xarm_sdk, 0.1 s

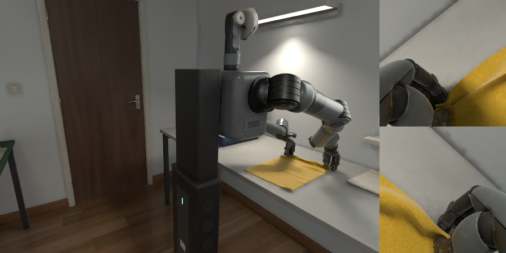R 711 -74 16, -13 -1 -99, 99 10 -13, 2, tips 18 43 120, 25 60 123, 6 62 123, -14 62 121. L 683 158 16, -11 -2 -99, -99 -12 11, 2, tips 18 -44 119, 25 -62 123, 6 -62 123, -14 -64 121. Base. Camera -527 -699 561, 47 84 -26, 87 -49 0
right.set_servo_cartesian([711.2, -74.1, 15.7, -172.7, -0.4, 95.8])
right.set_gripper_position(17)
right.move_thumb(18.1, 42.7, 119.9)
right.move_index(24.7, 60.1, 122.8)
right.move_middle(5.6, 62.1, 122.7)
right.move_ring(-14.0, 62.4, 121.0)
left.set_servo_cartesian([682.8, 157.8, 15.7, 173.5, -0.4, -82.8])
left.set_gripper_position(14)
left.move_thumb(17.9, -44.1, 119.1)
left.move_index(24.9, -61.8, 122.8)
left.move_middle(5.6, -62.5, 122.7)
left.move_ring(-14.1, -63.7, 121.0)
base.move(0.0, 0.0, 0.0)

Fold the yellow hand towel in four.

right.set_servo_cartesian([707.6, -74.7, 11.5, -171.6, -0.4, 96.0])
right.set_gripper_position(0)
right.move_thumb(20.1, 61.2, 110.9)
right.move_index(23.7, 47.5, 118.2)
right.move_middle(5.6, 56.6, 120.7)
right.move_ring(-14.0, 60.3, 121.0)
left.set_servo_cartesian([679.2, 157.3, 11.5, 172.5, -0.3, -82.7])
left.set_gripper_position(0)
left.move_thumb(20.0, -60.0, 111.3)
left.move_index(23.9, -49.3, 118.6)
left.move_middle(5.6, -57.8, 120.8)
left.move_ring(-14.1, -60.8, 121.0)
base.move(-0.1, 0.0, 0.0)
